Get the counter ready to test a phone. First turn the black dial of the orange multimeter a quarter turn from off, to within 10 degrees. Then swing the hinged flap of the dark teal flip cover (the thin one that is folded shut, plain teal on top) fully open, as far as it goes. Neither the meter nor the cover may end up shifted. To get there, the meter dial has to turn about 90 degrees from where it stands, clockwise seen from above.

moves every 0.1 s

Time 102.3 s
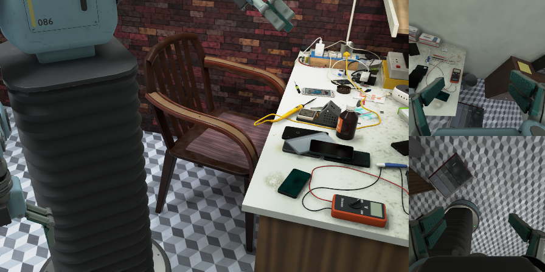C531 R414643386500600500411500455120e388604437 L549562471568559457474464410120e523515553

hold
R500501500 L500501500
R500505500e500505500 L500505500e500505500
R500510500e500510500 L500510500e499510500
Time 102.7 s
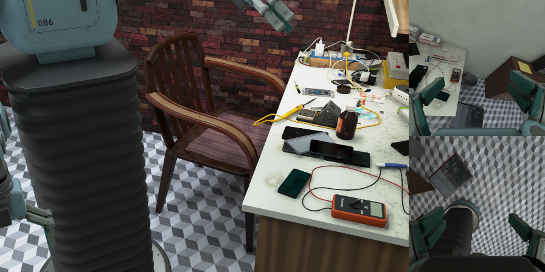C531 R414644386500600500411500455120e388604437 L549563471568559457474464410120e523516553

R500515500e500517500 L499515500e499515500
R500518500e500520500 L500518500e499518501
R500523500e500522500 L500523500e501523500
R500527500e499524501 L500527500e503529500
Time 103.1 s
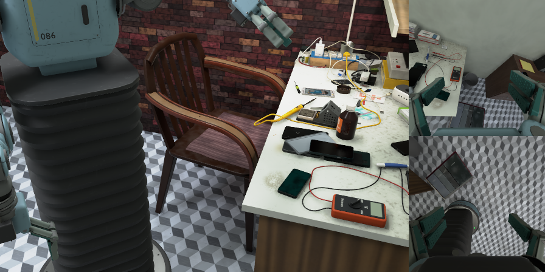C531 R414653386500600500411500455120e388612437 L549572471568559457474464410120e523524553

R500526500e500523501 L500526500e502527500
R500524500e500523501 L500524500e501524500
R500521500e500522500 L500521501e500521500
R500522500e500522500 L499522501e500522500
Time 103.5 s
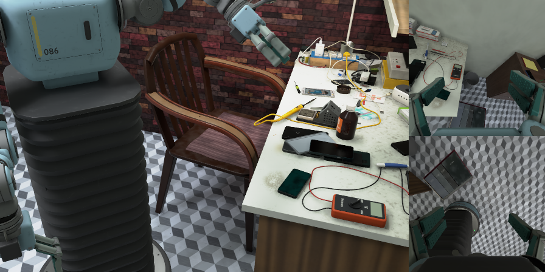C531 R414662386500600500411500455120e388622437 L549581471568559457474464410120e524535553

R500520500e500522500 L499520500e499520500
R500520500e500521500 L500520500e499520500
R500522500e500522500 L500522500e500522500
R500521500e500522500 L500521500e500521500
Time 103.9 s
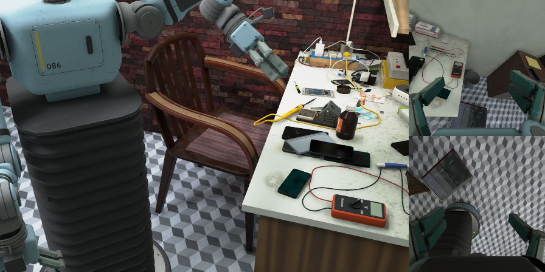C531 R414671386500600500411500455120e388631437 L549590471568559457474464410120e524544553

R500521500e500522500 L500521500e500522500
R500520500e500522500 L500520500e500521500
R499521500e500522500 L500521500e500522500
R499522500e500522500 L500522500e500521500
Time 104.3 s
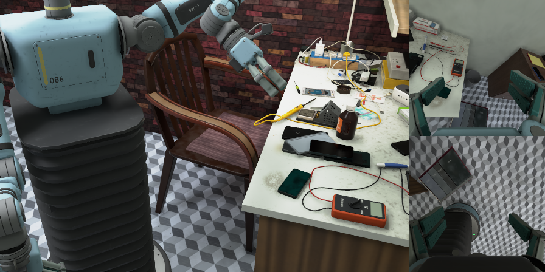C531 R414681386500600500411500455120e388640437 L549600471568559457474464410120e524553553

R500522500e500522500 L499522500e500522500
R500522500e500522500 L499522500e500522500
R500521500e500522500 L500521500e500521500
R500522500e500522500 L500521500e500522500
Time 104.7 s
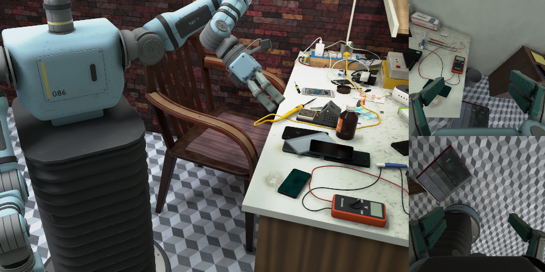C531 R414689386500600500411500455120e388649437 L549608471568559457474464410120e524562553

R500522500e500522500 L500521500e500522500
R500522501e500522500 L500522500e500523500
R500521501e500522500 L500521500e500521500
R500521500e500521500 L499521500e500521500
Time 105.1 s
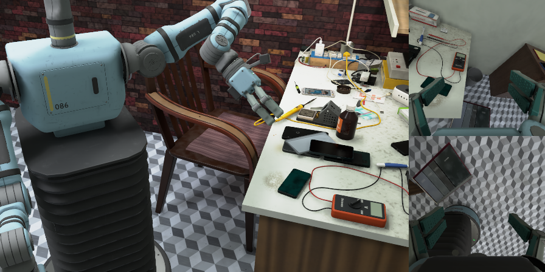C531 R414699386500600500411500455120e388658437 L549618471568559457474464410120e524571553

R500519500e500521499 L499519500e499519500
R500515500e501520498 L500516500e496515501
R500510500e500515499 L500510500e496510501
R500505500 L500505500
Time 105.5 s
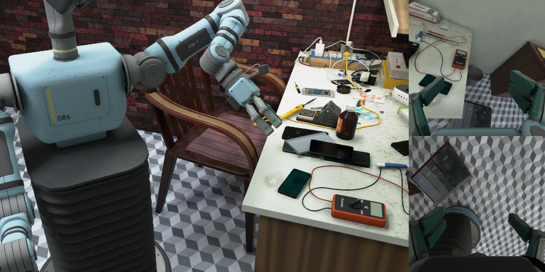C531 R414705386500600500411500455120e388666437 L549624471568559457474464410120e523577553

hold
hold
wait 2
L500500500
L504496499496497501500
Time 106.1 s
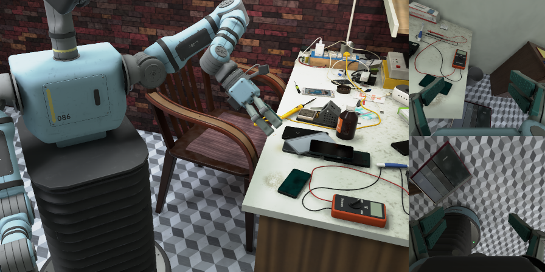C531 R414705386500600500411500455120e388666437 L549624471568559457474464410120e523578553

L515487498488491502500
L529476498477484505500
L543467500466477508500
L557461506455469512500
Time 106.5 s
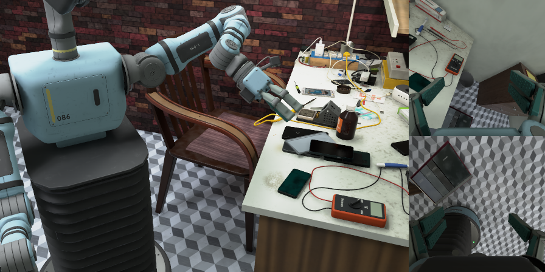C531 R414705386500600500411500455120e388666437 L560615470573551455496437422120e525585556

L568460516447463515500
L575467527441459519500e513551496
L578482536435455523500e514557487
L577503540431451527500e513560476
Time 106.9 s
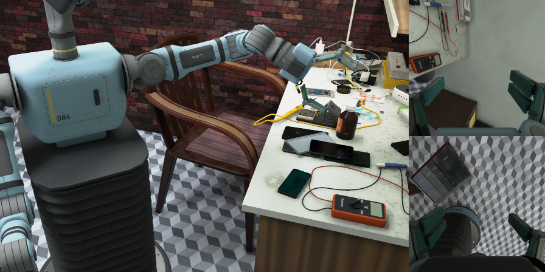C531 R414705386500600500411500455120e388666437 L589602480584541464545411504120e530603554

L570527537432450531500e512555463
L558546527437451532500
L544560514446452531500
L527567498456456531500
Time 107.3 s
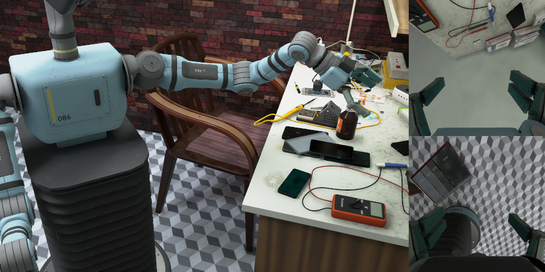C531 R414705386500600500411500455120e388666437 L615618492580556479536482591120e534622537

L511571481462459532500
L494567466471464530500
L481558456479469528500
L473548452484474525500
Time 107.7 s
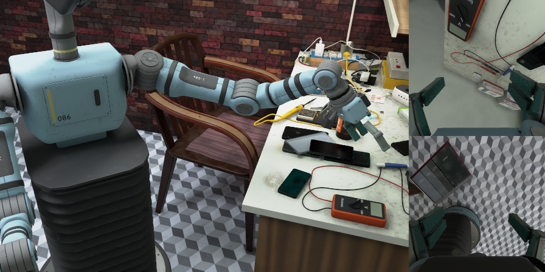C531 R414705386500600500411500455120e388666437 L615646480558580485482531593120e533625513

L469536453489480521500
R499500500 L470525460494485517500
L475515470497490512500
L483508482498494508500
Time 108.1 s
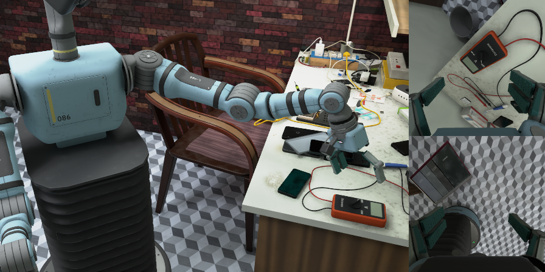C531 R414705386500600500411500455120e388666437 L603657464540591487452533581120e529621498

L491504492
hold
hold
L501499500500500500460
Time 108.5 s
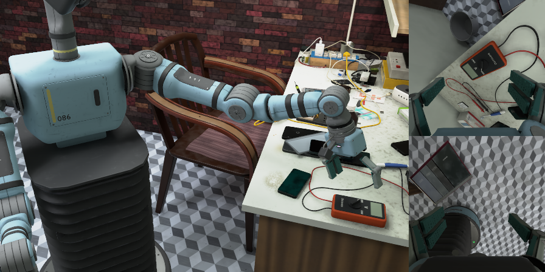C531 R414705386500600500411500455120e388666436 L601659462537592487449532580120e529621497

L500499500500500500460
L500500500500500500460
L500500501500500500460
L500500500500500500463
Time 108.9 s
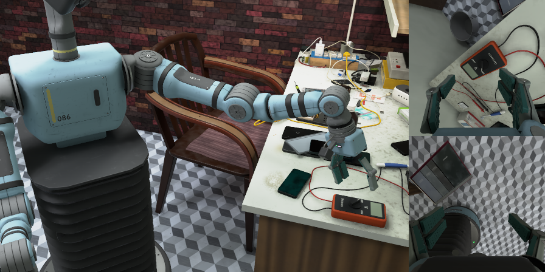C531 R414705386500600500411500455120e388666436 L601659462537592487449532580077e529620497

hold
hold
hold
L500503500500501500460
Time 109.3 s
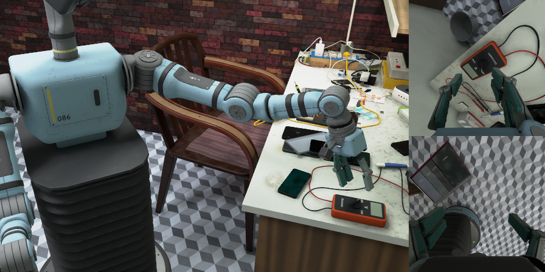C531 R414705386500600500411500455120e388666436 L601659461537592487449532580060e529620497

L499507500
L499514499
L499519498501500501500
L499521498501501501500
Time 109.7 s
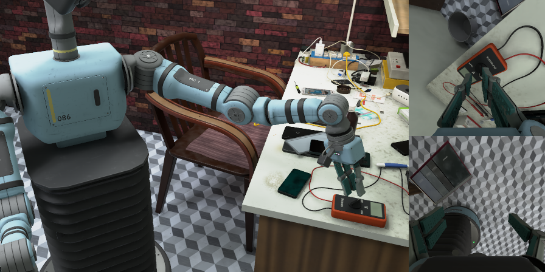C531 R414705386500600500411500455120e388666436 L601665461536593487449530581020e528622496

L499519499500501501500
L499515499
L500512500
R500500500 L500508500
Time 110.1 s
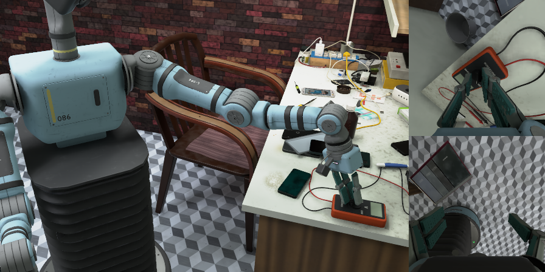C531 R414705386500600500411500455120e388666436 L601671461535593487450530581020e528624496

L500505500
hold
hold
L500501500500500500486
hold
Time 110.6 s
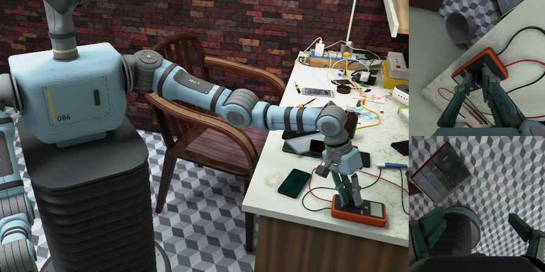C531 R414705386500600500411500455120e388666436 L601672461535593487450530581019e528625497

hold
hold
L500501500501501500500
L500502500503507499497
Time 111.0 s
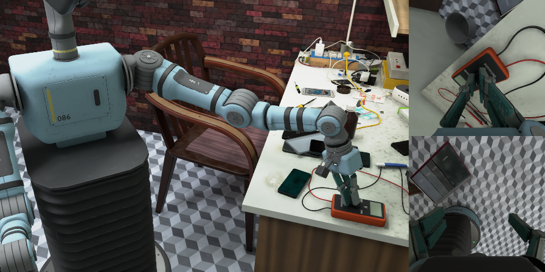C531 R414705386500600500411500455120e388666436 L601672461535593487450530581008e528624496

L500502500505514498500
L500503500507518498500
L500503501508519497500
L500503500508519497500
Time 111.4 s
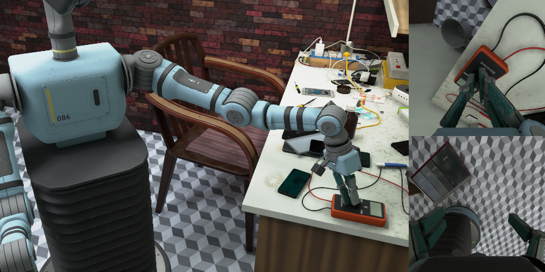C531 R414705386500600500411500455120e388666436 L601672461535593487471524593007e528625496

L500503500507519497500
L500503500507520498500
L501504501507519498500
L501504501508519497500
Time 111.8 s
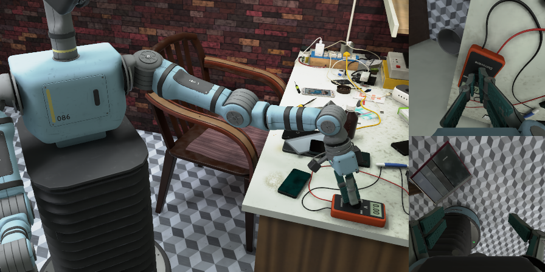C531 R414705386500600500411500455120e388666436 L600672461535593487495516599007e528625497

L501504500508519497500
L501504500508519497500
L501505500507519497500
L501505500507519498500
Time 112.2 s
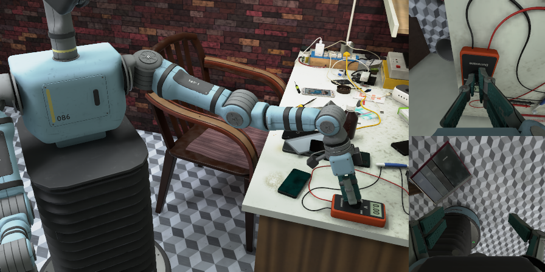C531 R414705386500600500411500455120e388666436 L600672462536593487526503597007e528626497

L501505500507519498500
L501505499508519498500
L501505499508519497500
L501505499507519497500
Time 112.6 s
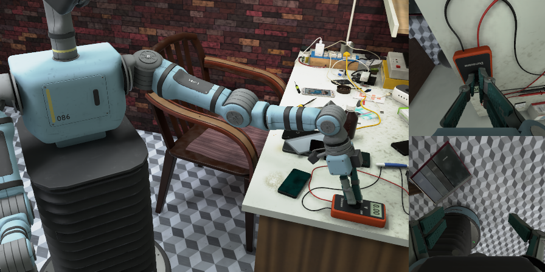C531 R414705386500600500411500455120e388666436 L601672462536593487550493586007e528625497

L501504500507520498500
L501504500508519498500
L501504500508519498500
L500503499508519497500
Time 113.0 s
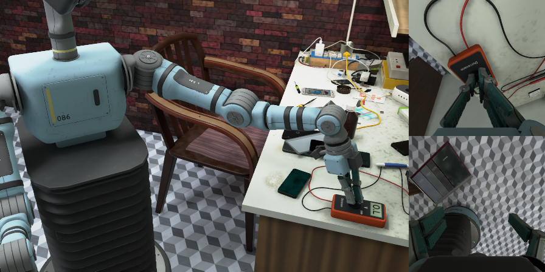C531 R414705386500600500411500455120e388666436 L601672462535593487571483568007e528625497

L500503499508520497500
L501503499508519497500
L501503500507518498500
L500503500504512499500
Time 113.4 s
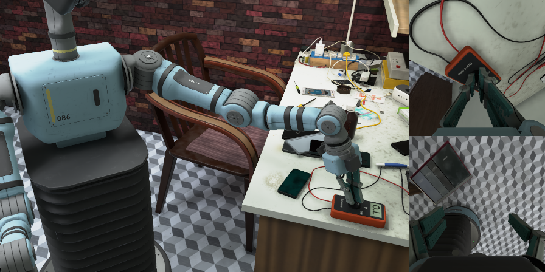C531 R414705386500600500411500455120e388666436 L601672462535593487585474545007e528625497

L500503499502505499505
hold
hold
hold
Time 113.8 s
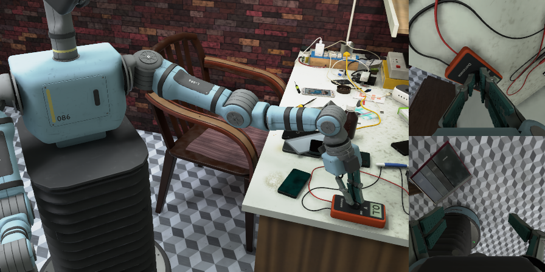C531 R414705386500600500411500455120e388666436 L601672462536593487587472541012e528626498

hold
hold
R500499500 L501500500
R500494500e500494500 L501496500e500493500
R500488500e500487500 L500489500e500486500
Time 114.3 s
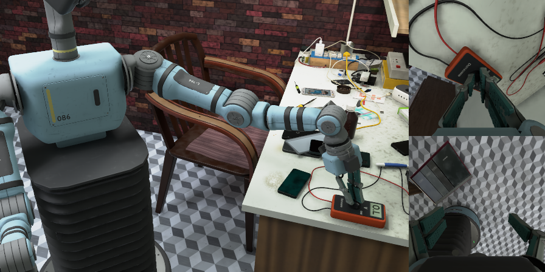C531 R414704386500600500411500455120e388666436 L601672462535593487587472541012e528625497

R500482500e500480500 L500482500e500480500
R500478500e500478500 L499477500e500477500
R500472500e501476499 L499472500e500475500
R500471500e501476499 L500471500e501474500
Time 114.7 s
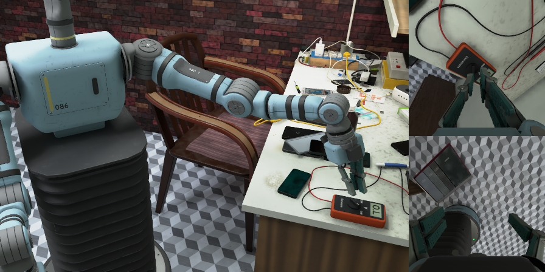C531 R414696386500600500411500455120e388657436 L601664462535593487587472541012e528616497

R500475500e500477499 L500475501e500475500
R500477500e500477500 L500477501e500476500
R500477500e500477500 L500477500e500477500
R500478500e500478500 L500478500e500477500
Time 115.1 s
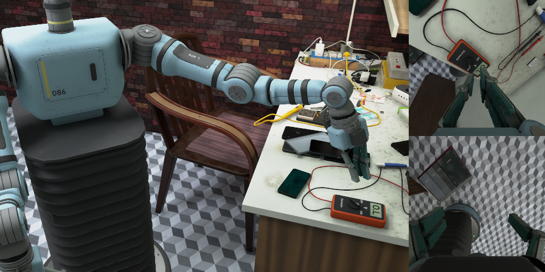C531 R414685385500600500411500455120e389647436 L601653462535593487587472541012e528606497

R500480501e500479500 L499479500e500478500
R500478500e500478500 L499477500e500477500
R499477500e500478500 L500477500e500477500
R499477500e500478500 L500477500e500476500
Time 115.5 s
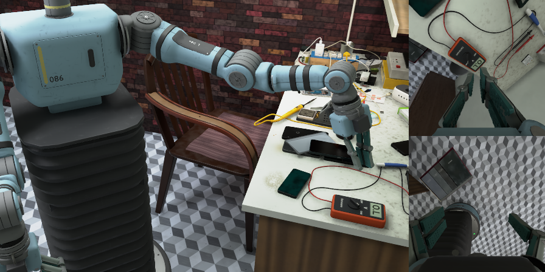C531 R414676386500600500411500455120e389637436 L601644462535593487587472541012e528596497

R500478501e500478500 L499478500e500477500
R500478500e500478500 L499478500e500477500
R500479500e500478500 L500479500e500477500
R500483500e499479501 L500483500e500479500
